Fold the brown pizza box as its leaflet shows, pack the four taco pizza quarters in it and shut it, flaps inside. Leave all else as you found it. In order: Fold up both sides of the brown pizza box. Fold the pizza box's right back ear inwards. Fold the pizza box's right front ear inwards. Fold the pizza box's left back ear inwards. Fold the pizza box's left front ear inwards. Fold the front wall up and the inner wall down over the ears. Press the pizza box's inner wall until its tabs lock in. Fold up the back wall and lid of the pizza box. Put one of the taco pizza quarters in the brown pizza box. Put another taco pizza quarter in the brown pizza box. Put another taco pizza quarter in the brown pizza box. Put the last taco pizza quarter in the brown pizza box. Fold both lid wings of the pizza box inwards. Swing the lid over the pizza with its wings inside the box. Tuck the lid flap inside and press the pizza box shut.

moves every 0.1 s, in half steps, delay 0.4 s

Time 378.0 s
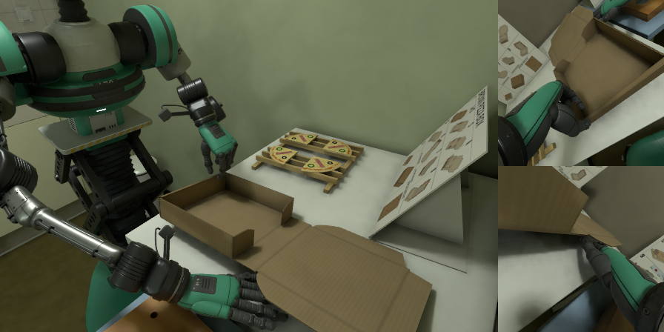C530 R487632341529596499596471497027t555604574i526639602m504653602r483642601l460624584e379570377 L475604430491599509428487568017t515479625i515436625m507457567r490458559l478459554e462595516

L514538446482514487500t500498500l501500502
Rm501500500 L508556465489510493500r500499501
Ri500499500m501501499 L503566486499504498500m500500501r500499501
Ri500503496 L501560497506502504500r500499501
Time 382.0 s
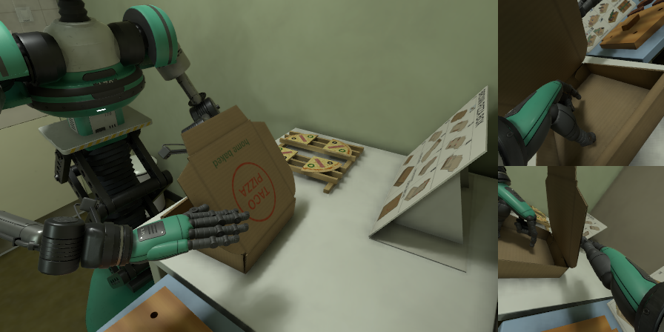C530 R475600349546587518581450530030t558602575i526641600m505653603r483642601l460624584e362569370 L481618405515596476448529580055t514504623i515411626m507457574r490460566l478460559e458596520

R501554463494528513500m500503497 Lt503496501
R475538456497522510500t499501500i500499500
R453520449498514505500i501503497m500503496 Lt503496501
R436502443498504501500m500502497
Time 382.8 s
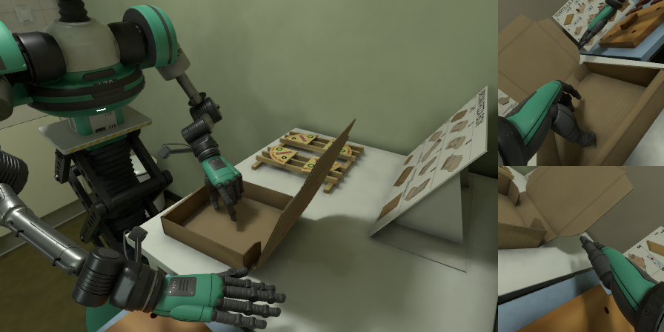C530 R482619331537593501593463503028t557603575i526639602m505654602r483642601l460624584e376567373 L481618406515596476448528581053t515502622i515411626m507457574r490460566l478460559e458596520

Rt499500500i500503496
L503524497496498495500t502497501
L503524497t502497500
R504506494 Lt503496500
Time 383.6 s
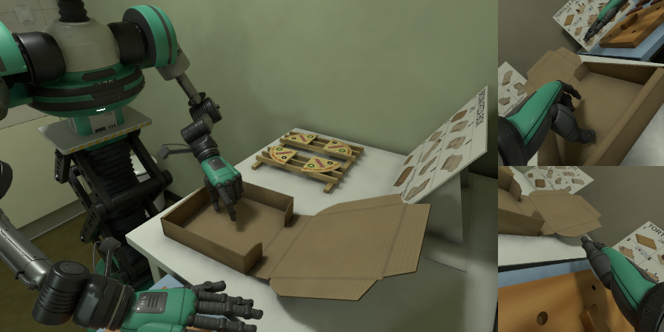C530 R474618325538593501593462504028t555604574i526640601m505653602r483643601l460624584e371567372 L481618406516596476448528581049t516498623i515411626m507457574r490460566l478460559e458596520

hold
hold
Lt501501501
Lt501502501
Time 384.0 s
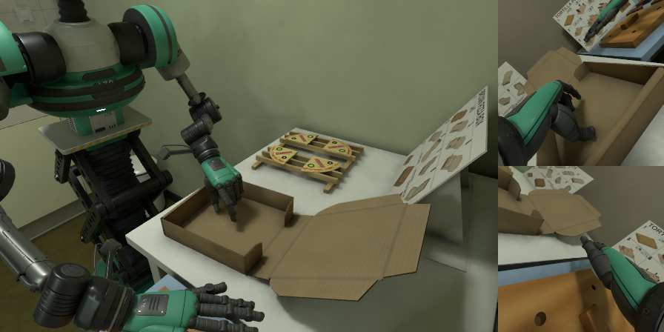C530 R474618324538593501593462504028t556604574i526640601m505653602r483643601l460624584e372567372 L481619405516596476448529580044t518493623i515411626m507457574r490460566l478460559e458597520

Lt501503501
Lt500504501
Lt500505501
Lt500506501
Lt500507500
Lt499508500
hold
Lt499509500
Lt499510500
hold
Lt499511500
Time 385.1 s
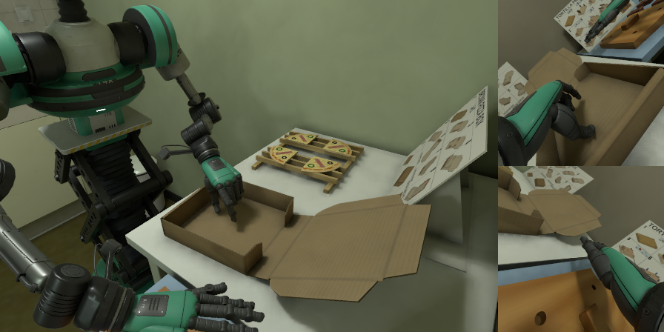C530 R474618324537593501593463503028t556604574i526640601m505653602r483643601l460624584e372567372 L481618405516595475448530580042t519491624i515411626m507457574r490460566l478460559e458597520

Lt499511499
L503506503499496498500t499515499i500496500
L507466502499488498500t499522498i500491500e502500489
R500500500 L513422501499482498500t499527496i500486499
R497494503500498500500 L515402507499480498500t498514497i500487498
R491488505501496502500 L520420524500482500500t497502500
R485476510500490504500 L534456551503486503500t498496501
R480466514498486505500 L547486574507488506500t499496502
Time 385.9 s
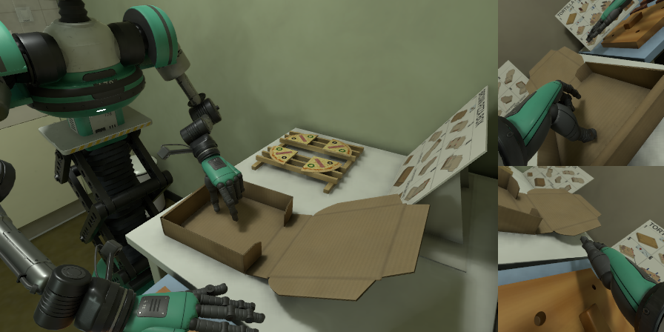C530 R475619324537593501593463503028t556604574i526640601m505653602r483643601l460624584e372567372 L482616405517596476445529578056t518503624i515407626m507457574r490460566l478460559e458597519

R474460516498484507500 L553502589507488508500
R472460517499484509500e471476481 L554508593508490510500
R472458517499484509500 L554510593508490510500
R472458517498484507500 L554510593508490510500
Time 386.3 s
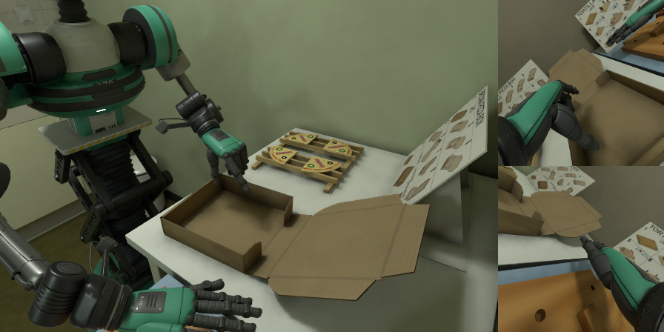C530 R473616325536593502593464507028t556604574i526640601m505653602r483643601l460624584e370566371 L487600411519596479435528570074t515515622i515394624m507457574r490460566l478460559e460596516

R472458517498484507500 L554510593510490509500
R474458516501484508500 L554510593510488509500
R474458516501482508500 L554510593509488507500e497466565
R474458516498482507500 L554510593507490508500
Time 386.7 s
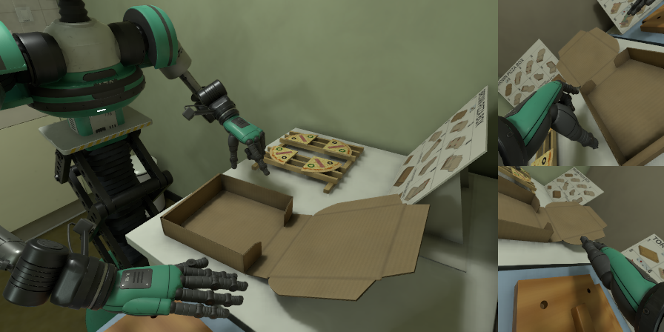C530 R467607329530595505593470519028t556604574i526640601m505653602r483643601l460624584e363562367 L498601431514598486428520566072t515513623i515394624m507457574r490460566l478460559e462592531

R472458517498484507500 L554508593508490510500
R472458517499484509500 L555510595510490509500
R474458516499484509500 L554510593510490509500
R478466515498486507500 L545508579507490508500
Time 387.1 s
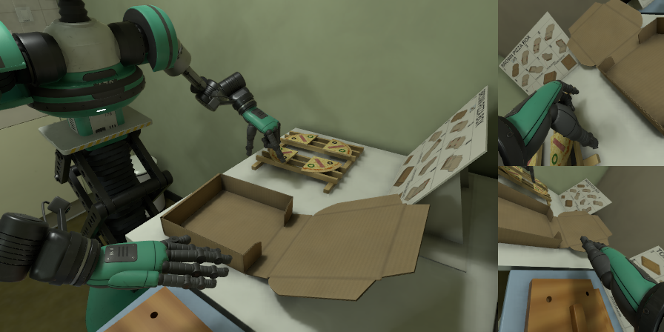C530 R461598333524597507592475530028t556604574i526640601m505653602r483643601l460624584e359558364 L510603451508599493421511561072t515513623i515394624m507457574r490460566l478460559e461586546

R488480507 L525504542
L506502511
hold
hold
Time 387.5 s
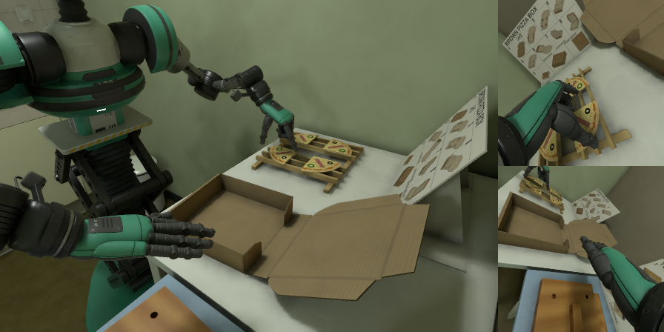C530 R455589336517598508589481542028t556604574i526640601m505653602r483643601l460624584e357554363 L521605472501600499417502555072t515513623i515394624m507457574r490460566l478460559e459580557

L500500500
hold
hold
hold
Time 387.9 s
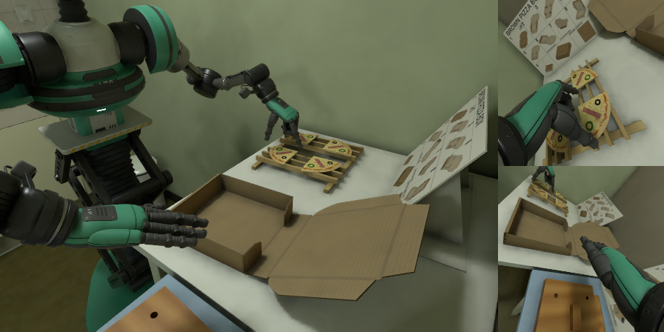C530 R453587337516598508588482545028t556604574i526640601m505653602r483643601l460624584e356552362 L524606477500600500415500553072t515513623i515394624m507457574r490460566l478460559e458579558

R499498503
L498500501
R499498503
R498498501
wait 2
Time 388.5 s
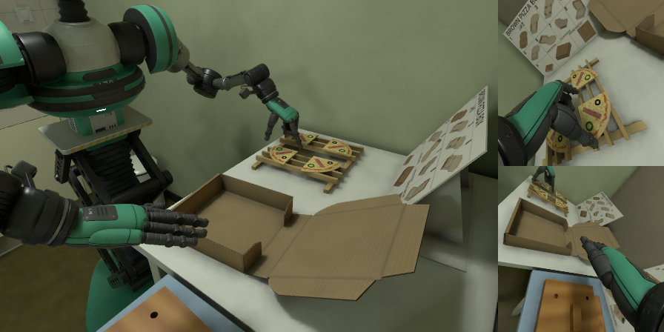C530 R453587338516598508588482545028t556604574i526640601m505653602r483643601l460624584e356552362 L524606477500600500415500553072t515513623i515394624m507457574r490460566l478460559e458579558

R500500500 Le494514489
Le481536473
Le473550457
Le470550449
Le471548445
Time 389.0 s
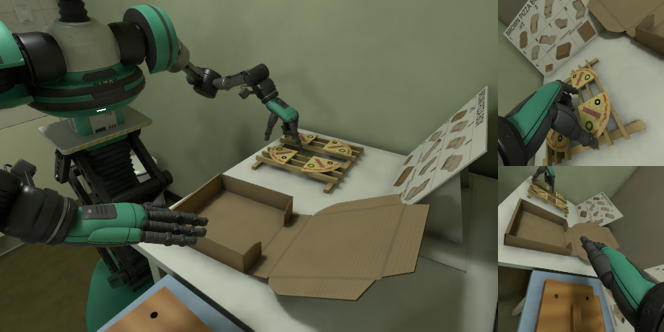C530 R453586338516598508588482545028t556604574i526640601m505653602r483643601l460624584e356552362 L524606477500600500415500553072t515513623i515394624m507457574r490460566l478460559e458579558

Le472544442
Le477534451
hold
hold
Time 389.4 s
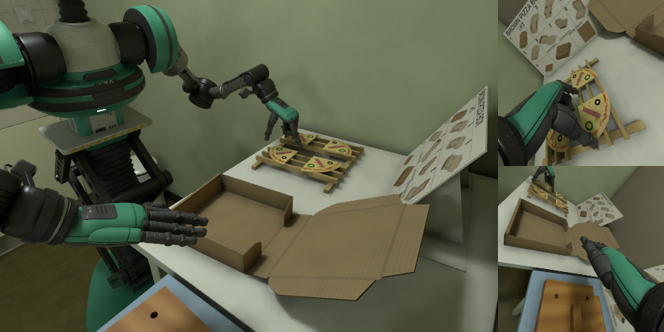C530 R453586338516598508588482545028t556604574i526640601m505653602r483643601l460624584e356552362 L524606477500600500415500553072t515513623i515394624m507457574r490460566l478460559e453588550

L498520505
L495540508500498500500
L494542507
L497532503
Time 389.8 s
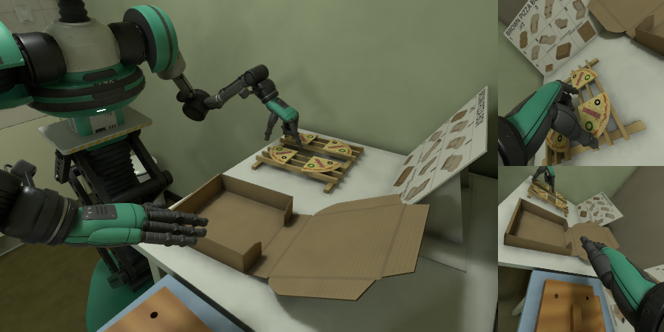C530 R453586338516598508588482545028t556604574i526640601m505653602r483643601l460624584e356553362 L524606477500600500415500553072t515513623i515394624m507457574r490460566l478460559e448595541

L500528500
L500526500
L501516502
hold
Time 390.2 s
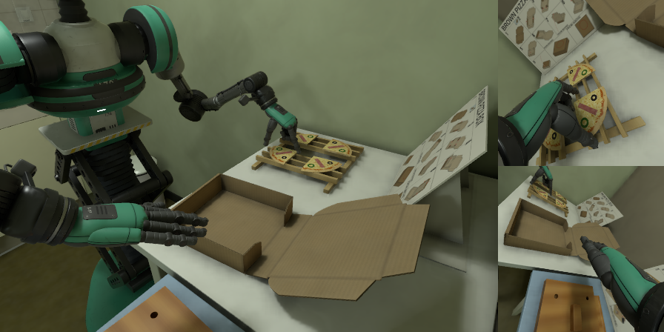C530 R453586338516598508588482545028t556604574i526640601m505653602r483643601l460624584e356553362 L523612479500600500415499553072t515513623i515394624m507457574r490460566l478460559e444596542

L500498500
hold
hold
hold
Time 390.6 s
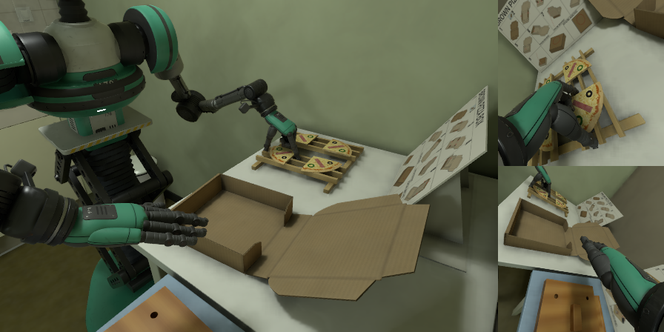C530 R453586338516598508588482545028t556604574i526640601m505653602r483643601l460624584e356553362 L523618479500600501415499553072t515513623i515394624m507457574r490460566l478460559e442596542

hold
L500498500
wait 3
Lt500489502i500505502
L500500500499498498500t500483502i500511502
Li500511501
Lt500496500i500509501
Li500503501r500500499
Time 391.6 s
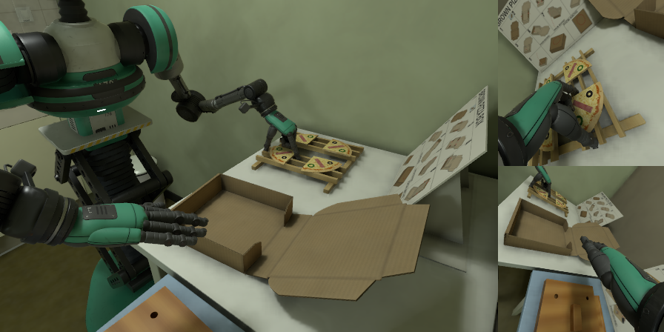C530 R453586338516598508588482545028t556604574i526640601m505653602r483643601l460624584e356553362 L523617479500600500415500553072t515513623i515394624m507457574r490460566l478460559e442596542

Lt500494501i500506502m500500497r500500497l501500498
hold
Lt500490501i500508501m500500497r500500497l501500497
Lm500500497r500500497
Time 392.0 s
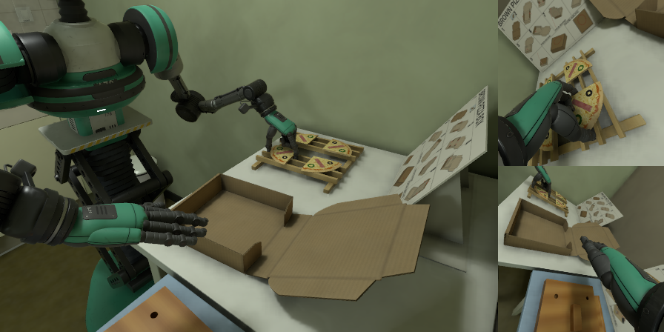C530 R453586338516598508588482545028t556604574i526640601m505653602r483643601l460624584e356553362 L524617479501600500414500552056t515501624i515403625m507457574r490460566l478460559e441596542

Lm500500497r500500497l500500498
L500498500m500500497r500500497l500500498
L500484500m500500497r500500497l500500498
L500466500
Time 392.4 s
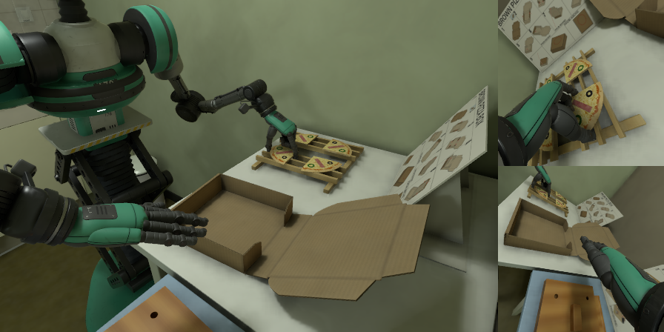C530 R453586338516598508588482545028t556604574i526640601m505653602r483643601l460624584e356553362 L524617479501600500414500552055t515501625i515404626m507457571r490460563l479460557e441596542

L500436500m500500497r500499498l500499498
L496414495
L481424473
L464452450m500499499r499499499l500499499
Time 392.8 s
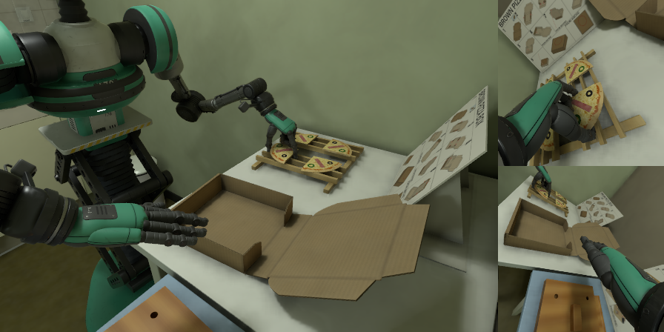C530 R453586338516598508588482545028t556604574i526640601m505653602r483643601l460624584e356553362 L524615479501600500414501552054t515500625i515405626m507457567r490460559l479460554e442596542

L449478427500498500500
L439492414
L438498410500498500500r500498499
L438500410500498500500
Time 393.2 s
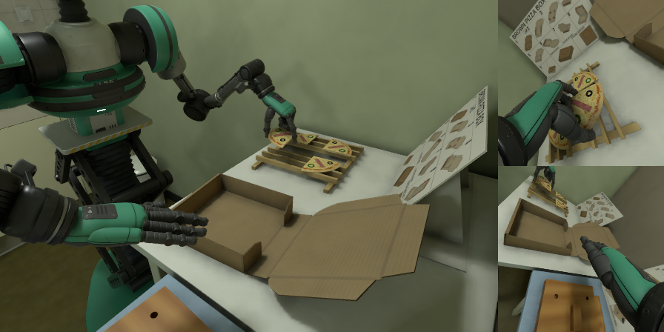C530 R453586338516598508588482545028t556604574i526640601m505653602r483643601l460624584e356553362 L521600475501600500414501552054t515500625i515405626m507457564r490459558l479459552e449595540

L437500408501498502500
L437500408501498502500
L436498411498496501500
L436498411
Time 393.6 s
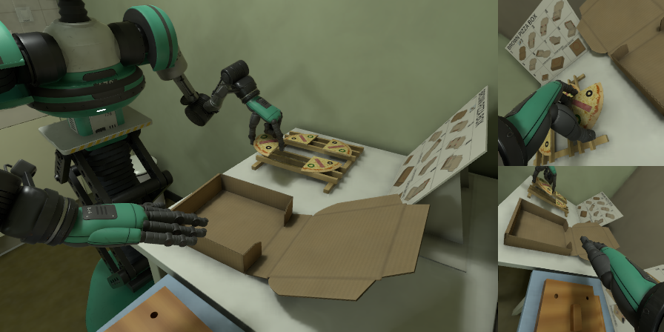C530 R453586338516598508588482545028t556604574i526640601m505653602r483643601l460624584e356553362 L508599456501600500413501550054t515500625i515405626m507456564r490458557l478458552e452597532

L438500410
L437500408500498500500e501494425
L435498409e523482431
L436498411498498501500e540470436
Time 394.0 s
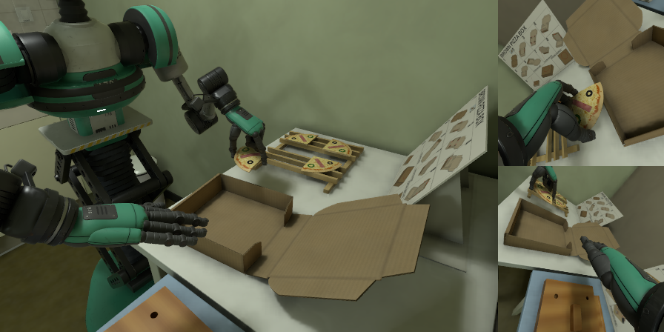C530 R453586338516598508588482545028t556604574i526640601m505653602r483643601l460624584e356553362 L495599437501600500412501548054t515500625i515405626m507456564r490457557l478458552e454599517

L439500414498498501500e528470432
L443506417499498503500e498478428
L454522434499498503500
L469542458
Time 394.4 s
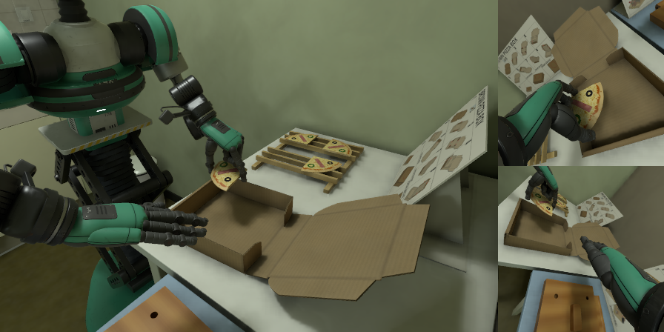C530 R453586338516598508588482545028t556604574i526640601m505653602r483643601l460624584e356552362 L481599417501600500412501547054t515500625i515405626m507456564r490457557l478458552e455597501

L487564482
L496574495
L503566501
L501550502
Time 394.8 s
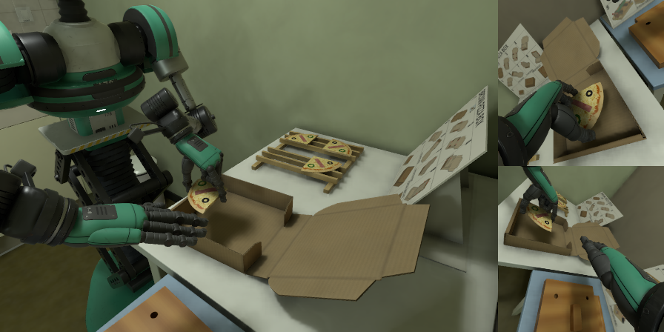C530 R453586338516598508588482545028t556604574i526640601m505653602r483643601l460624584e356552362 L470602401500600500411500545054t515500625i515405626m507456564r490457557l478458552e457593488

L500538500
L501530502
L501518502
hold
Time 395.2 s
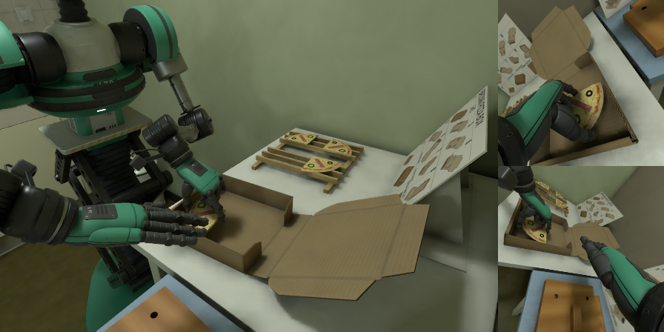C530 R453586338516598508588482545028t556604574i526640601m505653602r483643601l460624584e356553362 L469616399500600500411500545054t515499625i515405626m507456564r490457557l478458552e453595491

hold
hold
L502502499t500496500i500503500
Lt501500500i501500500
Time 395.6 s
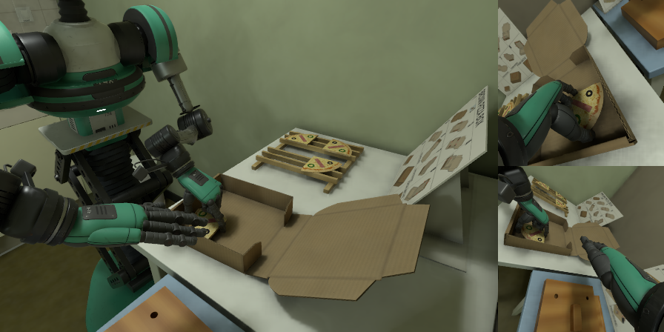C530 R453586338516598508588482545028t556604574i526640601m505653602r483643601l460624584e356553362 L469621399500600500411500545054t515500625i515406626m507456564r490457557l478458552e452596493

L504502499t500501500i500499500
L506502498t500501500i500499500
Lt500501501i500499501
L504494499t500502500i500498500
L504458499t500506500i500495499m500501504r500501502l500501502e513490484
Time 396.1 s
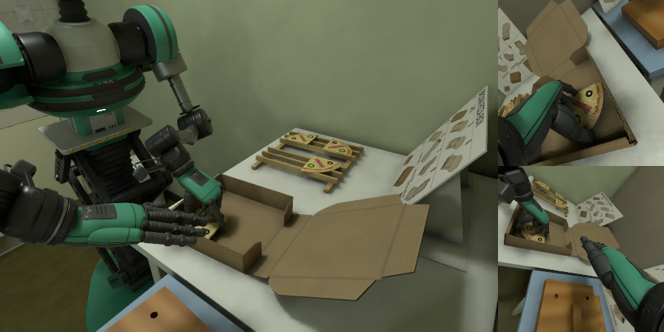C530 R453586338516598508588482545028t556604574i526640601m505653602r483643601l460624584e356553362 L469622399500600500411500545055t515500624i515405625m507456564r490457557l478458552e452596493

L504418499t500506499i500495498m500500506r500503504l501502505e518482474
L507406508i500494498m500501507r500502506l500501504e518482474
L514420520t500501500i500496499m500500506r500501504e519486488
L532454546502502499500m500500504l500500502e528494524
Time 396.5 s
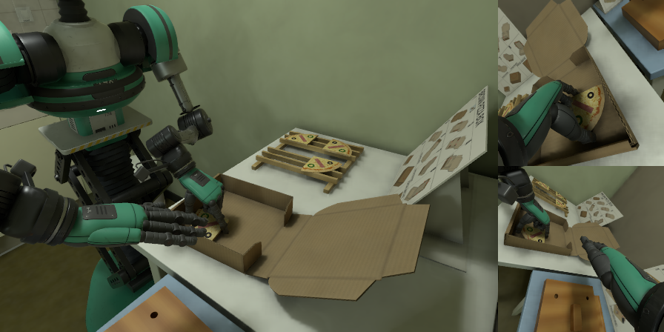C530 R453586338516598508588482545028t556604574i526640601m505653602r483643601l460624584e356553362 L470621399500600500411500545061t515504625i515400626m507456564r490457557l478458552e453596492

L549482567502506499500m500500503r500500502e540500560
L557498581500506500500r500500502e538504582
L561502586500506500500r500500502l500500502e528502590
L560502584500506500500r500500502e520498591
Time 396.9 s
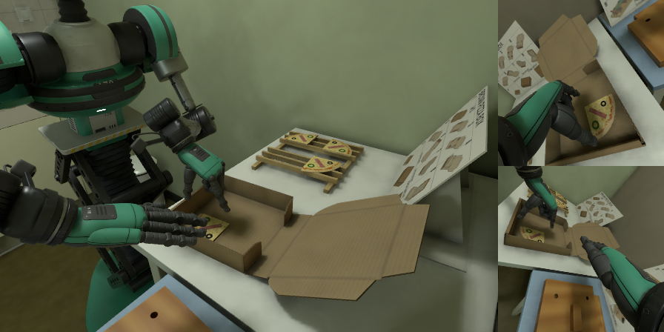C530 R453586338516598508588482545028t556604574i526640601m505653602r483643601l460624584e356553362 L472604400500600500411500545066t515510624i515400626m507457571r490460562l478460556e457593489

L558504585500506500500r500500502e516494592
L558506585l501501501e512488594
L560504584500504500500e510482593
L560502584500506500500e504478590
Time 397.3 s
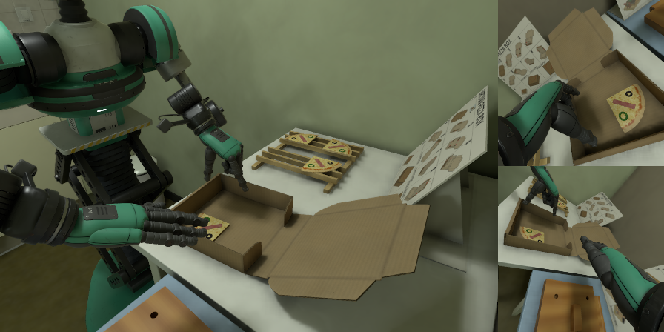C530 R453586338516598508588482545028t556604574i526640601m505653602r483643601l460624584e356553362 L484602417501600500413501549067t515509624i515398625m507457574r490460564l478460558e464593505

L559504587503506501500
L558504585502506499500
L560504584500506500500
L560504584500504500500
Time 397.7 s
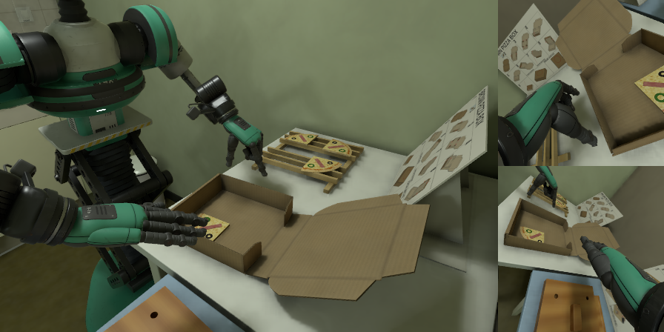C530 R453586338516598508588482545028t556604574i526640601m505653602r483643601l460624584e356552362 L496603435501600499415501552067t515509624i515398625m507457574r490460566l479461560e467591525

L561504586500504500500
L559504587500506500500
L558504585500506500500
L560502584502504499500
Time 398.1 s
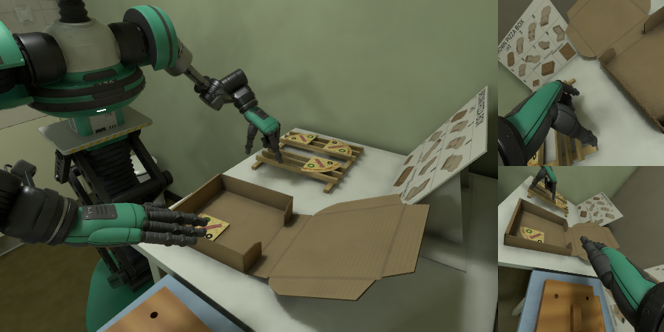C530 R453586338516598508588482545028t556604574i526640601m505653602r483643601l460624584e356553362 L509604453500600500417500556067t515509624i515398625m507457574r490460566l479461560e465585544

L560502584502504499500
L560504584500506500500
L560504584500506500500
L561504586500504500500
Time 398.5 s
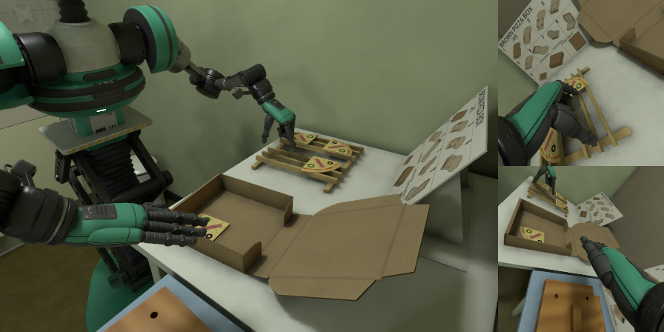C530 R453586338516598508588482545028t556604574i526640601m505653602r483643601l460624584e356553362 L522605472500600499420500560067t515509624i515398625m507457574r490460566l479461560e460579557

L554504580501504497500
L534502549
L511502517500502500500
hold
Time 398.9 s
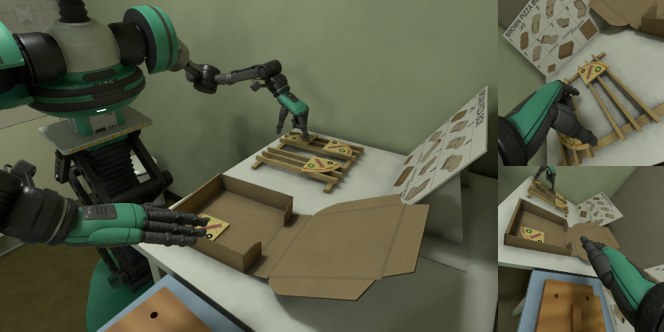C530 R453586338516598508588482545028t556604574i526640601m505653602r483643601l460624584e356553362 L535605490500600500422500563067t515509624i515398625m507457574r490460566l479461560e457576562

L499500498
hold
hold
L492520501502498499500t500502499i500498499
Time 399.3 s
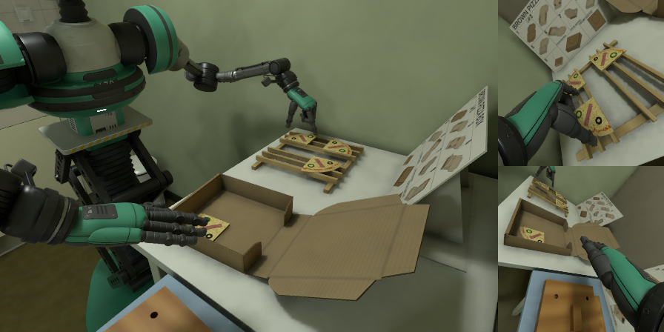C530 R453586338516598508588482545028t556604574i526640601m505653602r483643601l460624584e356553362 L543606502500600499424501565067t515509624i515398625m507457574r490460566l479461560e456575564

L486540503502496499500t500503499i500496499
L490542502500496500500
L496534500
L498530501
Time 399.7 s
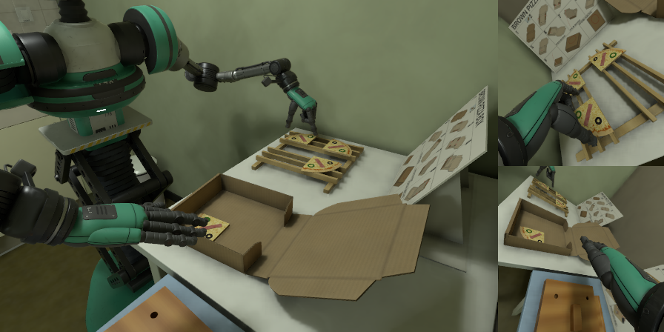C530 R453586338516598508588482545028t556604574i526640601m505653602r483643601l460624584e356553362 L543606501500600500424500565067t515509624i515398625m507457574r490460566l479461560e456575563

L500526500
L500516500
hold
hold
